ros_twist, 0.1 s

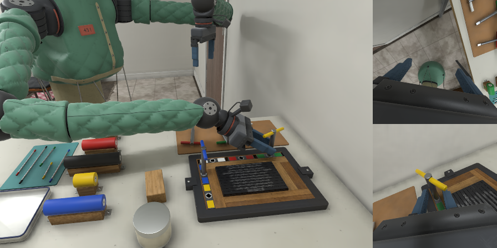R 1017 -136 34, 80 36 -47, 41 -91 0, 34. L 674 90 185, 0 0 -100, 0 -100 0, 110. Camera 1120 -695 432, -49 70 -52, 83 55 -4

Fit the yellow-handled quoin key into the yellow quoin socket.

right_twist: {linear: {x: -0.002, y: 0.006, z: 0.003}, angular: {x: 0.00, y: 0.00, z: 0.00}}
right_gripper: {position: 0.034}
left_twist: {linear: {x: -0.004, y: 0.003, z: 0.002}, angular: {x: 0.00, y: 0.00, z: 0.00}}
left_gripper: {position: 0.110}
